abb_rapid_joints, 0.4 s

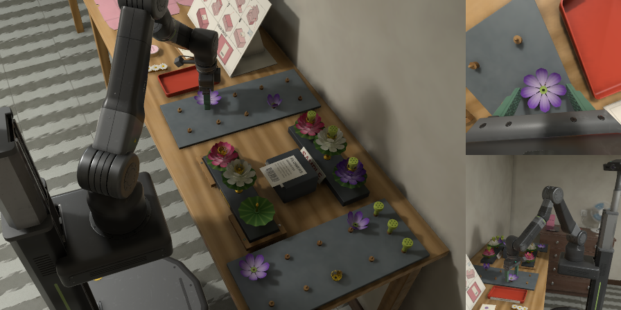R joints -53 51 83 0 46 72, 434 383 843, 0 0 -100, 33 94 0, 84. Torso joints 466. Base. Camera 65 -868 2060, 23 61 -76, 94 -34 0
MoveAbsJ [-52.7,51.4,82.6,-0.2,46.0,72.3], vmax, fine, tool0;
g_MoveTo 84.3;
Set_torso [465.7];
Set_base [0.0,0.0,0.0];

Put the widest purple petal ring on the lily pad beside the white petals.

MoveAbsJ [-48.8,43.4,89.9,-0.2,46.7,73.5], vmax, fine, tool0;
g_MoveTo 83.3;
Set_base [0.1,0.2,0.0];
